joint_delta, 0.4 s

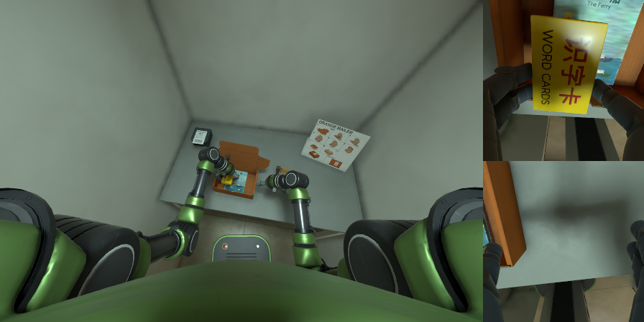R joints 1 -16 115 37 -81 98, 411 -164 918, 17 -4 -98, -22 -98 0, 126, tips 0 -75 146, 12 74 147, -12 74 147. L joints -10 4 92 40 -95 93, 471 78 899, 0 0 -100, -19 -98 0, 53, tips 0 35 145, 12 -36 147, -12 -36 147. Torso joints 755. Base. Head 0 60. Camera 100 0 1743, 50 0 -87, 0 -100 0

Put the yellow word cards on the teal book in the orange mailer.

R500500500500500500499t500500500m500500500 L452513469503533513485t500490498i500509499m500510499 B500500500
